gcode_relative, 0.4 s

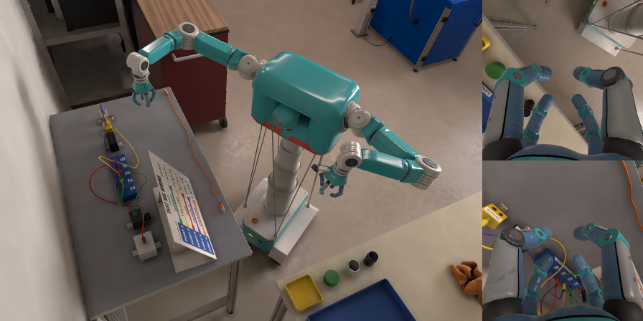R 404 -592 237, 1 -1 -100, 39 92 0, 38, tips 0 -26 123, 26 0 123, 0 26 123, -26 0 123. L 344 308 271, 6 -11 -99, -29 -95 9, 39, tips 0 26 123, 26 0 123, 0 -26 123, -26 0 123. Base. Camera 1212 445 1419, -53 -32 -78, -58 81 6

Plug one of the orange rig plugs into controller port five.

T1 G91 G1 X-82.0 Y-42.3 Z-5.8 A-4.1 B10.1 C9.2 S38.4
T2 G91 G1 X-0.3 Y0.0 Z0.1 A0.0 B0.0 C0.0 S39.1
